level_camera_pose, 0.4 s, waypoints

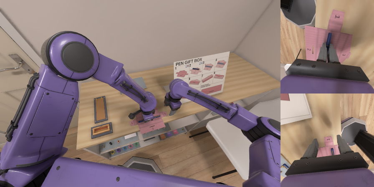R 185 580 326, 0 100 0, 30 0 -95, 62. L 34 610 268, 0 100 0, -29 0 96, 10. Base. Head 8 52. Camera 1411, 0 79 62, 100 0 0
R546645331500600500530500405062 L508652317500600500471500596010 B500500500 E500500

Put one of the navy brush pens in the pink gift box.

R546645331500600500530500404062 L508654317500600500471500596008
